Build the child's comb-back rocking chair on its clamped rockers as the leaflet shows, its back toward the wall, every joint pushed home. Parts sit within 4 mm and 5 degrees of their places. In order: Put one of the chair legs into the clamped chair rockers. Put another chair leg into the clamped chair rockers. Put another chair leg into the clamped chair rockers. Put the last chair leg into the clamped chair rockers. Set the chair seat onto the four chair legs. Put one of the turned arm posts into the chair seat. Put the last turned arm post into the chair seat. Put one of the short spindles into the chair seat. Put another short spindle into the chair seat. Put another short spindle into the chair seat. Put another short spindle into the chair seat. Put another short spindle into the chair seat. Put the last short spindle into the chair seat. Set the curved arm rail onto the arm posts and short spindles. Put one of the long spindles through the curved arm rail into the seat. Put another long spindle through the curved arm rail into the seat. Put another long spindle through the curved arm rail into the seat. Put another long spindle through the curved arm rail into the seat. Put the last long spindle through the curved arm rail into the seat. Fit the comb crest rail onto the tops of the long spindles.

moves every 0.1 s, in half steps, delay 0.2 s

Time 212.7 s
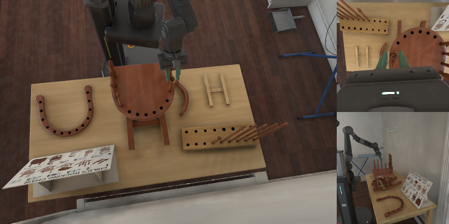C572 R520724358509593464403500475036e493625455

R520474482500498500500
R537504465500496500500
R552528451500494500500
R560548443500494500500
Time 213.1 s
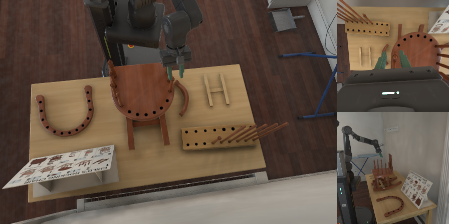C572 R525720353510593465404500474036e494625453

R560558443500492500500
R562560444498490499500
R563558445498488499500
R565556447498486499500
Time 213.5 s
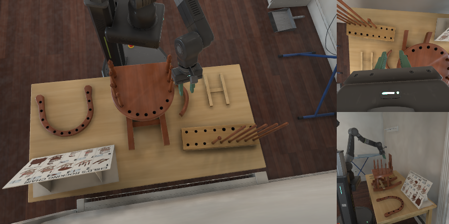C572 R538733340512593466405500468036e505632436

R566556448498486499500
R571554448498486499500
R573550448498486499500
R573548448498488499500
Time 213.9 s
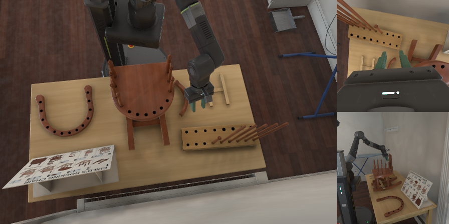C572 R555747326516593467410500457036e516642421

R573548448499490497500
R572550450501490498500
R571552452500492500500
R568558455498494499500
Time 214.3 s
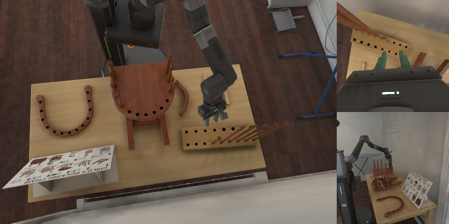C572 R572758314518593469414500450036e527656408

R557562462498494499500
R537556475
R518542487
R506520496
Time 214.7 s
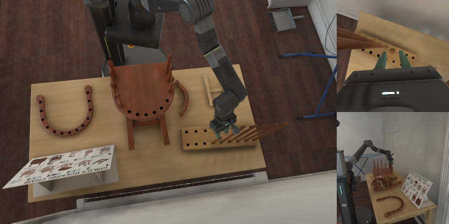C572 R582771307519593469415500447036e537672400

R499506502
hold
hold
hold
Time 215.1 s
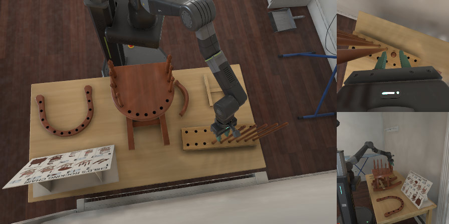C572 R583774306519593468415500447036e538674399

hold
R497496501
hold
R497496503
R497496503500498500500
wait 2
R499518502
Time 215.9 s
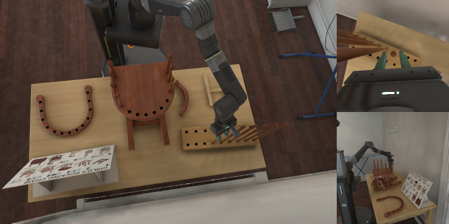C572 R583773306520593469416500446036e537674399

R499538502499500497500
R499544502
R497540503
R497532503
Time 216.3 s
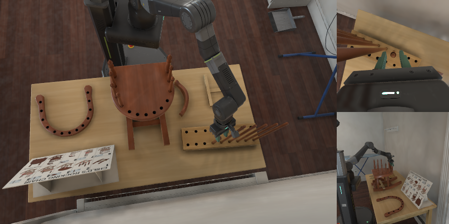C572 R583779306521593468416500446036e538677397

R499524502
R499512502
hold
hold
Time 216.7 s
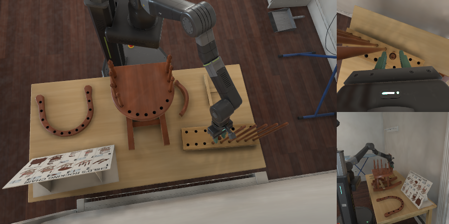C572 R583786306521593468416500446036e539680396

R499496502500502500464
hold
R499498502500500500500
hold
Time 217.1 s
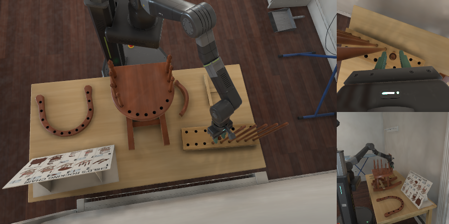C572 R583786306520593468415500447036e539680396

hold
hold
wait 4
R497476503
R497452503
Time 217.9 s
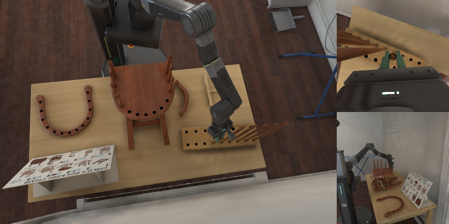C572 R583786306520593468415500447018e539680396

R492434505
R486428510500502500500
R466424522500504500500
R448422532500506500500
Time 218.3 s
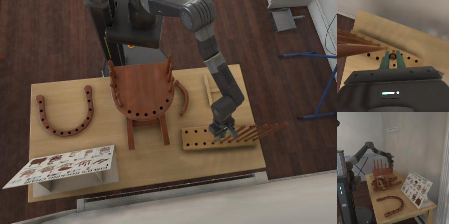C572 R581773307520593468415500447018e536672399

R432426539500508500500
R426434543502508501500
R424442544502510501500
R423444546500512500500
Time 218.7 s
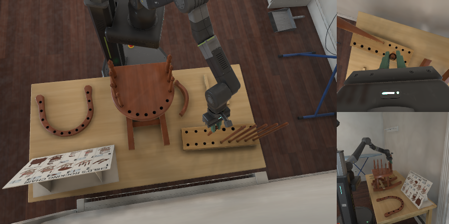C572 R566756316518593467412501453018e527656408

R423442546499514502500
R423440546501514503500
R423440546502514501500
R423440546500514500500
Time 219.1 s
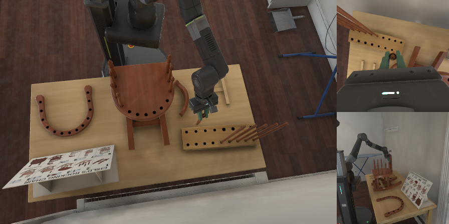C572 R551745325515593465408500461018e516642420

R426438545500512500500
R428438544500512500500
R426440545501510503500
R426446545501508503500
